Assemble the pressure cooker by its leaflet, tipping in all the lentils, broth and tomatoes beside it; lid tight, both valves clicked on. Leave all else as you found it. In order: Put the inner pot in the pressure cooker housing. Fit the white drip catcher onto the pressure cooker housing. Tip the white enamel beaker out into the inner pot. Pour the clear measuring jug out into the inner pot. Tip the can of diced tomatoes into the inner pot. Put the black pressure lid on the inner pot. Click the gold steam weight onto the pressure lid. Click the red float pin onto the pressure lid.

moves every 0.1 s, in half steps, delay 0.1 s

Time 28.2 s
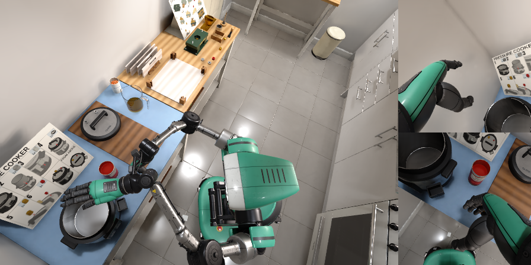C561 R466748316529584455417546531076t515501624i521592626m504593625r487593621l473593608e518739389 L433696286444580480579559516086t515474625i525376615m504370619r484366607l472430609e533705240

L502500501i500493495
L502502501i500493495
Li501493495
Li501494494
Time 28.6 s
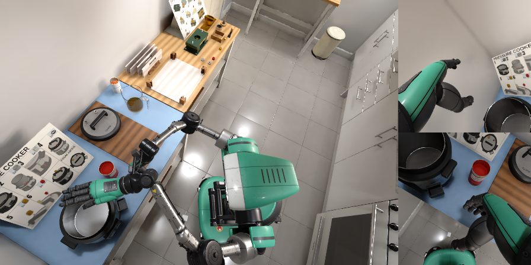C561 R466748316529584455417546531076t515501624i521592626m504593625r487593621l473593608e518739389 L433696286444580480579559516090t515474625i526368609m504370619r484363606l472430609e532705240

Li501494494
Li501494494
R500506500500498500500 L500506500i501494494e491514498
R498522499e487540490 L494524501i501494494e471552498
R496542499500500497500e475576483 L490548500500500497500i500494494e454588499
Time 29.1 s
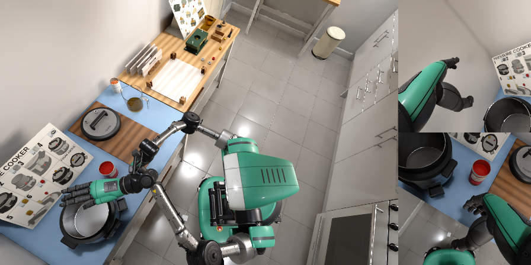C561 R466750316529584455416546530076t515501624i521592626m504593625r487593621l473593608e517743388 L433698287443580480579560516092t515474625i526365606m504370619r484363606l472430609e530709240

R493556499e469594481 L487562497i500494494e448606502
R494560501e471598482 L491564498500500497500i500494494e449610503
R500550500e474582487 L500550500i501494493e458596505
R503540500e478560495 L506538499e464582510
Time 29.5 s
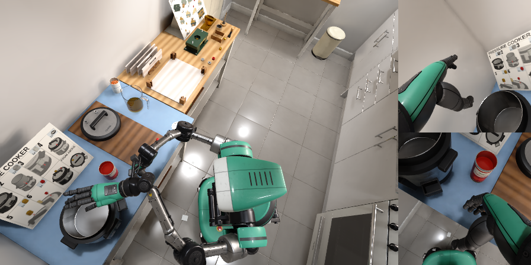C561 R465763316531584455417547531076t515501624i521592626m504593625r487593621l473593608e511763385 L431712286445581481580558516095t515474625i526358599m504370619r484363606l472430609e519732240

R504534501e482544503 L506534499i501497496e467576512
R503530500e484534508 L503532500e470570515
R503528500e483530509 L504528501e471568520
R504518501502500501500e481530505 L509516502499498502500i500498497e472566529
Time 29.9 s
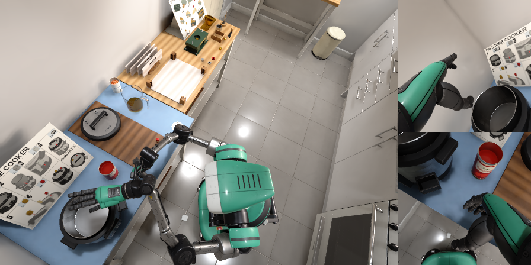C561 R466770316530584455417547531076t515501624i521592626m504593625r487593621l473593608e507771387 L431719286445581481580558516096t515474625i527357598m504370619r484363606l472430609e513748243

R506502502500500503500e488514503 L512500502e481546531
R507490501 L510490500499500502500e491518521
Lt500499500i500497496e500500503
hold
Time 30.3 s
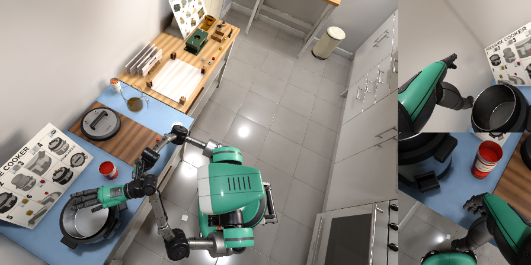C561 R467769316529584455416545531076t515501624i521592626m504593625r487593621l473593608e505773387 L434718286444580480579559516095t515474625i527356597m504370619r484363606l472430609e510754247

hold
L494506501500500500500
B500499495
B499497485
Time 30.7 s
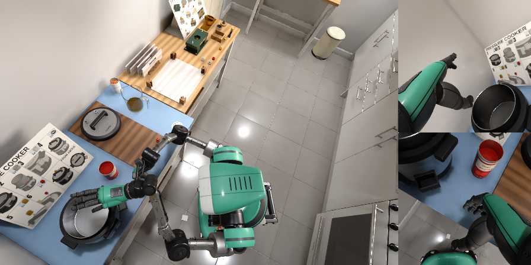C561 R466770318529584455417546532076t515501624i521592626m504593625r487593621l473593608e506773388 L432718288443580481579559516095t515473625i527356596m504370619r484363606l472430609e510754248

B498494473
B497491461
B496489450
Li500499498 B495487441
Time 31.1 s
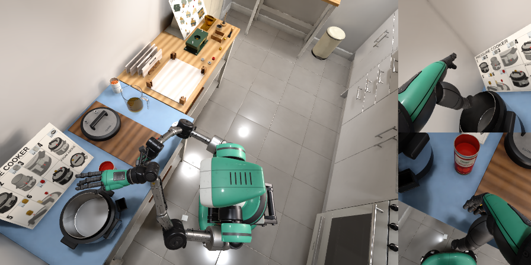C561 R470770341523584451422546542076t515501624i521592626m504593625r487593621l473593608e517773403 L433719316441580488580559505095t515473625i527356596m504370619r484363606l472430609e505754263

B494486433
B493485428
B493484424
Li501497496 B493483422
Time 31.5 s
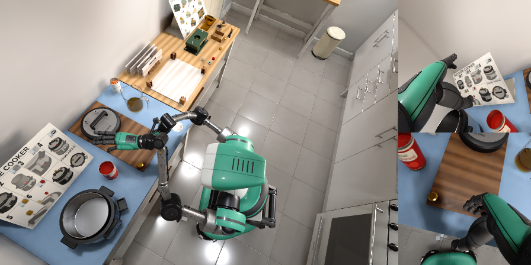C561 R482770373513584448431546556076t515501624i521592626m504593625r487593621l473593608e542773428 L440718356440580499580559490095t515473625i526357598m504370619r484363606l472430609e501754294

B493484423
B493484426
Li500498497 B494485431
B495487439
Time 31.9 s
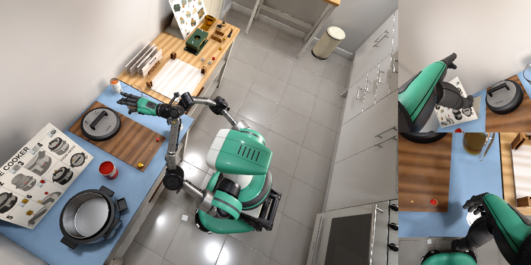C561 R505770411500584446447546571076t515501624i521592626m504593625r487593621l473593608e573773447 L461718405442580514575559471095t515473625i527356597m504370619r484363606l472430609e504754326

L500500497 B496489447
B497491457
B497493469
B498496481
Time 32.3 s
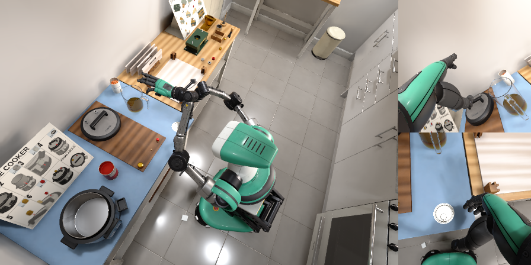C561 R518770426494584446455546576076t515501624i521592626m504593625r487593621l473593608e594773456 L474718424444580520571559463095t515473625i527357598m504370619r484363606l472430609e508754344

hold
hold
hold
hold
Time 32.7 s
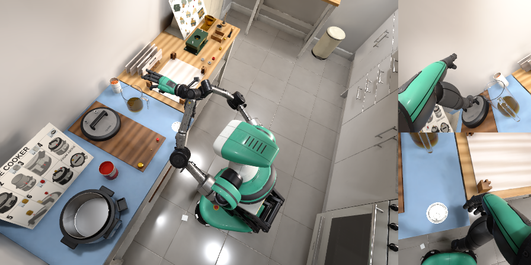C561 R520770427494584446456546577076t515501624i521592626m504593625r487593621l473593608e596773456 L475719426444580521571559462095t515473625i527357598m504370619r484363606l472430609e509754346

hold
hold
hold
L493494489505502497500
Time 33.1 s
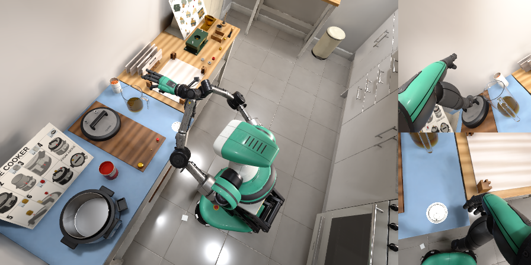C561 R520770427494584446456546577076t515501624i521592626m504593625r487593621l473593608e596773456 L475718426444580521571559462095t515473625i527357598m504370619r484363606l472430609e509754346

L485488480511506493500
L477484471516510490500
L472480462522512489500e470510458
L463474450527514486500e464510443
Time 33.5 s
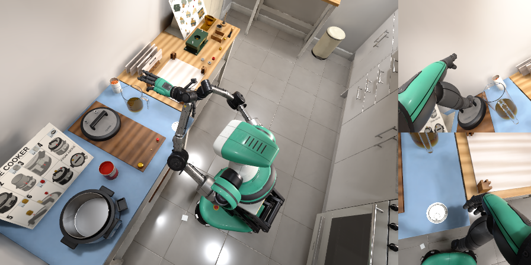C561 R520770427494584446456546577076t515501624i521592626m504593625r487593621l473593608e596773456 L470715420452580536573559464095t515473625i527357598m504370619r484363606l472430609e504756340

L453470434534516483500e462520442
L442468418539518480500
L436466403543516481500
L435470392545512485500
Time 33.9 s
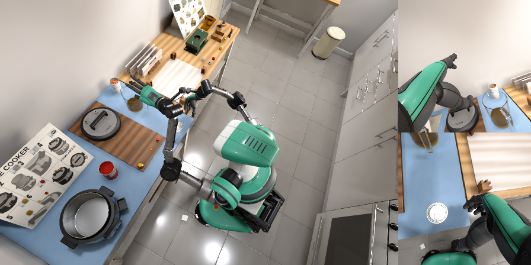C561 R520770427494584446456546577076t515501624i521592626m504593625r487593621l473593608e596773456 L458707402469571563577558473095t515473625i527357598m504370619r484363606l472430609e496762328

L436474385544510487500
L438480382542506490500
L444486378540502491500
L448494376536498493500e489550437
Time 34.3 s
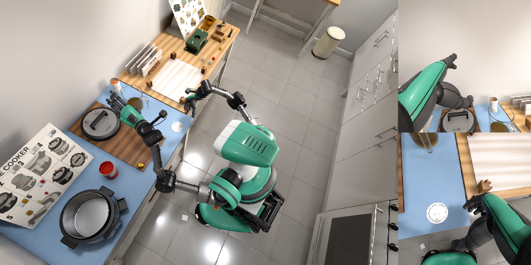C561 R520770427494584446456546577076t515501624i521592626m504593625r487593621l473593608e596773456 L445703377477550584581558488095t515473625i527357597m504370619r484363606l472430609e492773315

L452500374535494495500
L457506374534494496500
L462510375531492497500
L467516374528490497500
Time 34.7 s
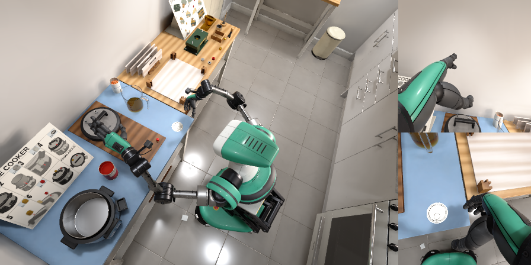C561 R520770427494584446456546577076t515501624i521592626m504593625r487593621l473593608e596773456 L435704350473529592583556506095t515473625i527357597m504370619r484363606l472430609e491784303

L473522374527488498500
L477528374524486499500
L480532374522486497500
L489536376522486497500
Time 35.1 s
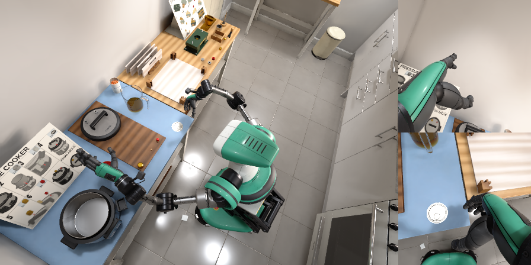C561 R520770427494584446456546577076t515501624i521592626m504593625r487593621l473593608e596773456 L430708326465514593582552523095t515473625i527357597m504370619r484363606l472430609e494795294

L495540375520482498500
L500546378517482498500
L506550380515480497500e519544492
L513554385514480496500
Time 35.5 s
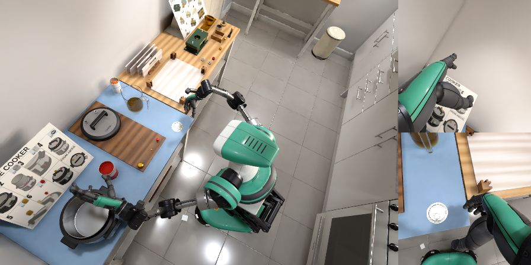C561 R520770427494584446456546577076t515501624i521592626m504593625r487593621l473593608e596773456 L430719295451500587578546543095t515473625i527357597m504370619r484363606l472430609e498806290

L517558388512480494500
L523564391508478493500
L529568393506476492500
L534572399504476488500
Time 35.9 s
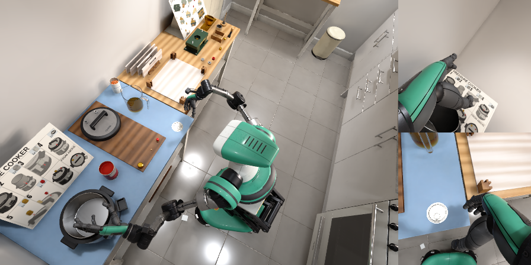C561 R520770427494584446456546577076t515501624i521592626m504593625r487593621l473593608e595773456 L435733271437497577571539559095t515473625i527357597m504370619r484363606l472430609e503815288

L539578406500476484500
L543586417496474479500
L545592428494476475500
L539590444491480473500e529532495
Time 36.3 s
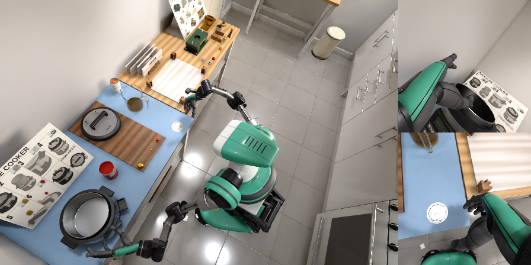C561 R520770427494584446456546577076t515501624i521592626m504593625r487593621l473593608e595773456 L442749255425507565564531570095t515473625i527356597m504370619r484363606l472430609e510823286

L531584461490484471500
L523566475492488475500
L515544484492492481500
L506522492496496489500
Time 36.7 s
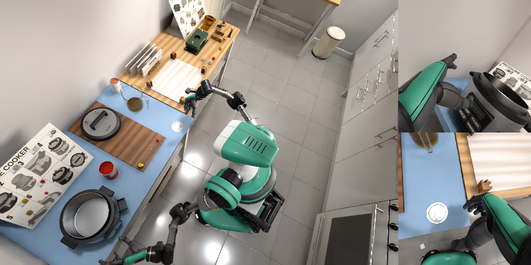C561 R520770427494584446456546577076t515501624i521592626m504593625r487593621l473593608e595773456 L447764248421525557562525575095t515473625i527356597m504370619r484363606l472430609e515828285

L502506497
hold
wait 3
L499500502
hold
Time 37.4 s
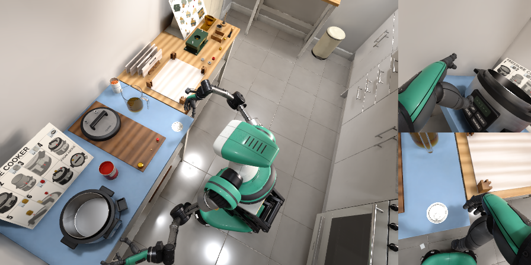C561 R520770427494584446456546577076t515501624i521592626m504593625r487593621l473593608e595773456 L447765247422526556562524575095t515473625i527356597m504370619r484363606l472430609e515829285

L499498502
hold
hold
hold
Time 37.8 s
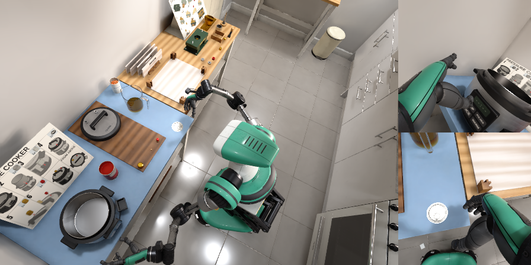C561 R520770427494584446456546577076t515501624i521592626m504593625r487593621l473593608e595773456 L447765248422526556562524575095t515473625i527356597m504370619r484363606l472430609e515829285

L507516498497498495500
L512534494494494485500
L516558492492492475500
L517578491489492468500
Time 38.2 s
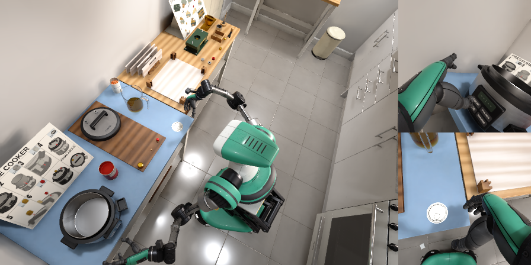C561 R520770427494584446456546577076t515501624i521592626m504593625r487593621l473593608e595773456 L449773247423536552561521576095t515473625i527356597m504370619r484363606l472430609e519831284

L519600492486492460500
L518616497485494455500
L519622502485496452500
L519622508486498450500
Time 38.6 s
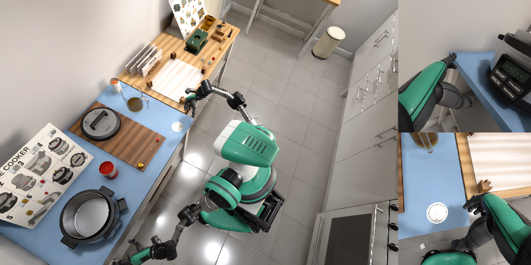C561 R520770427494584446456546577076t515501624i521592626m504593625r487593621l473593608e595773456 L454801246439568542563508578095t515473625i527356597m504370619r484363606l472430609e529838283

L521622512485500452500
L523624513486504453500
L526624516488506454500
L529622518487508456500
